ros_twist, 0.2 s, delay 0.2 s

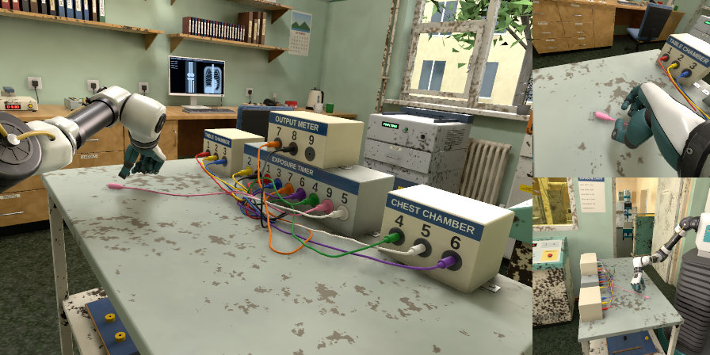R 445 -266 837, -4 44 -90, 99 11 0, 10, tips 18 29 106, 17 65 108, 6 43 74, -10 40 66, -22 39 60. Base. Camera -303 -817 1109, 93 25 -27, 28 -96 8

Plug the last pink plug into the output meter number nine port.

twist: {linear: {x: -0.012, y: 0.081, z: -0.057}, angular: {x: 0.00, y: 0.00, z: 0.00}}
gripper: {position: 0.010}
thumb: {thumb_x: 0.000, thumb_y: 0.000, thumb_z: 0.000}
index: {index_x: 0.000, index_y: 0.000, index_z: 0.000}
middle: {middle_x: 0.000, middle_y: 0.000, middle_z: 0.000}
ring: {ring_x: 0.000, ring_y: 0.000, ring_z: 0.000}
little: {little_x: 0.000, little_y: 0.000, little_z: 0.000}
cmd_vel: {linear: {x: 0.000, y: 0.000}, angular: {z: 0.00}}
